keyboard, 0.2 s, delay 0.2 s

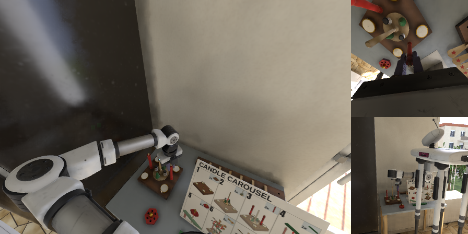R -25 578 364, 0 100 -1, 85 0 53, 17. Base. Camera 1490, 0 58 81, 100 0 0

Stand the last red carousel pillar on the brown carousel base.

> f4 x17
